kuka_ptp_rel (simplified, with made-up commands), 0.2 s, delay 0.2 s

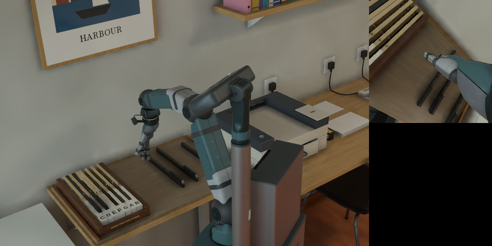R joints 28 22 89 69 1, 487 -210 132, -52 29 -80, 70 -39 -60, 31, tips 69 88 87, 32 130 109, 6 139 115. Torso joints 476. Base. Camera -565 1290 1233, 46 -76 -47, -87 -49 -5

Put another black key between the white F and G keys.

PTP_REL {A1 1.79, A2 1.00, A3 0.16, A4 -1.16, A5 -1.79}
GRIP(31.1)
